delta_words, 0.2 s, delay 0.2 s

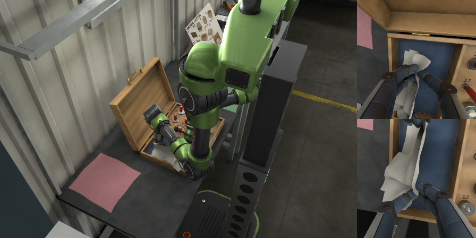R 30 1270 989, -21 98 -4, 28 10 96, 0, tips 0 -7 146, 12 4 148, -12 3 148. L -97 1270 1051, -6 99 -12, 44 14 88, 0, tips 0 9 146, 12 -5 148, -12 -6 147. Base. Camera 1357, 0 73 69, 100 0 0

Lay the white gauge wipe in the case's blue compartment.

R right 4 down 10 away 6 tipaway 0t500523487i500480489m500480490 L right 2 down 10 away 6 tipaway 0t500476487i500520490m500518491 B500500500
